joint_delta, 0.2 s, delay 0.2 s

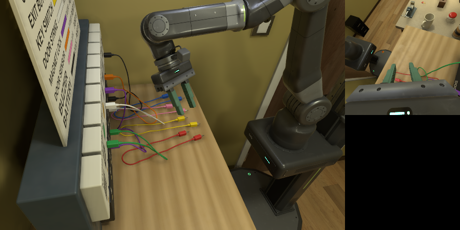R joints 5 33 64 29 103 -117, 530 9 193, -30 50 -82, 90 43 -7, 36. Torso joints 475. Camera 746 486 643, -26 -69 -68, -96 29 7

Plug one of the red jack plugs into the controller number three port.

R447536497331585187500
